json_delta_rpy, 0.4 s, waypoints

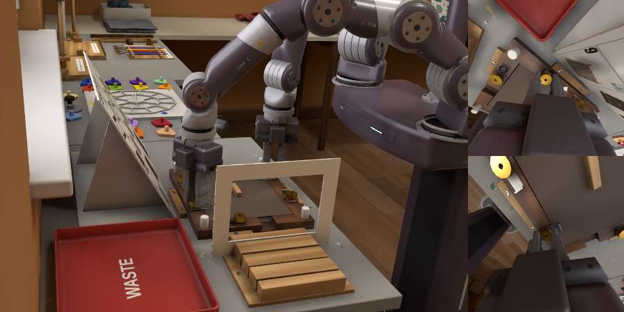R 336 -48 47, 0 0 -100, 95 -31 0, 22. L 550 71 47, -1 0 -100, 52 -85 -1, 22. Base. Camera 804 1054 549, -30 -88 -37, -95 29 6

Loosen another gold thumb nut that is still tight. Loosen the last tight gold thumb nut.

{"right": {"position": {"x": -1.0, "y": 0.2, "z": 0.0}, "rotation": {"roll": -0.3, "pitch": 0.3, "yaw": 18.5}, "grip": 0.38}, "left": {"position": {"x": -0.6, "y": 1.1, "z": 0.0}, "rotation": {"roll": 0.1, "pitch": 0.0, "yaw": 18.0}, "grip": 0.38}, "base": {"forward": -0.1, "left": 0.0, "turn_left": 0.0}}
